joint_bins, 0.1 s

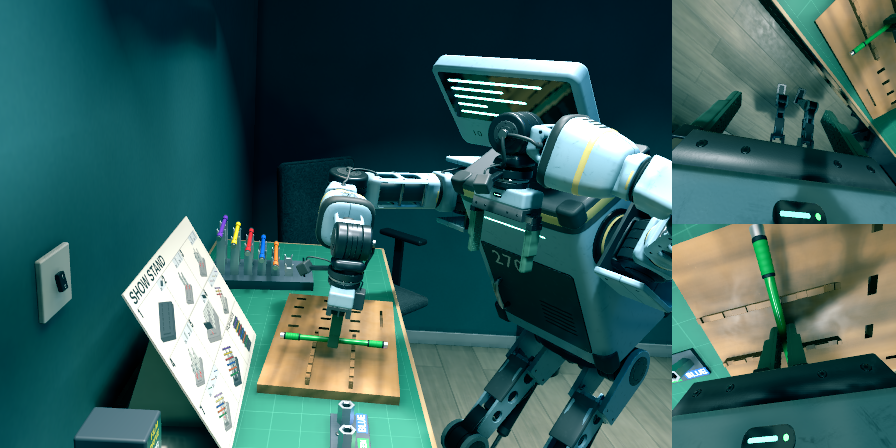R joints 124 17 -97 82 -92 85 -78, 572 -65 56, 8 -6 -100, -59 -81 0, 9. L joints 152 42 -88 114 122 -101 76, 398 169 289, 0 0 -100, 0 -100 0, 110. Torso joints 352. Base. Camera 1175 856 601, -52 -81 -27, -85 52 6

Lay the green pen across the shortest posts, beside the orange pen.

132 137 130 136 131 132 138 1 128 128 128 128 128 128 128 255 128 128 128 128
